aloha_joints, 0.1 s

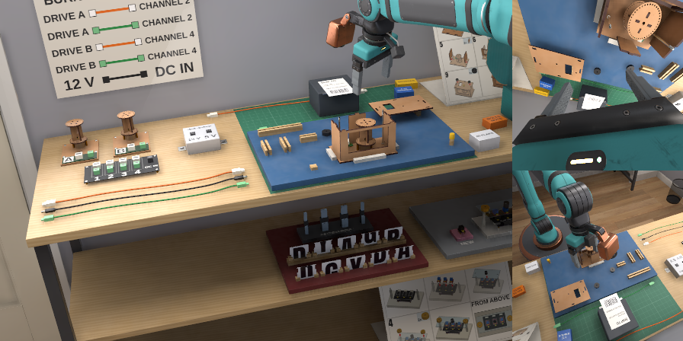R joints -36 1 96 -4 68 -12, 607 381 168, 24 9 -97, -74 66 -12, 97. Camera -995 382 808, 86 17 -48, 15 -99 -8
[-0.631, 0.022, 1.680, -0.071, 1.188, -0.202, 0.89]

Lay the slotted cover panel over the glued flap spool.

[-0.532, 0.107, 1.570, -0.023, 1.327, -0.795, 1.00]
